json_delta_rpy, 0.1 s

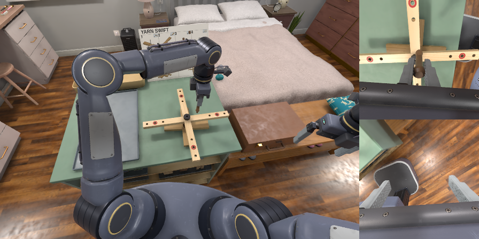R 287 -420 253, 0 0 -100, -30 -95 0, 110. L 484 -42 214, -1 0 -100, -99 -12 1, 18. Base. Camera 45 5 693, 57 5 -82, 8 -100 0

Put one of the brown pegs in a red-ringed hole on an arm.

{"left": {"position": {"x": 8.2, "y": -22.5, "z": 2.5}, "grip": 0.00}}
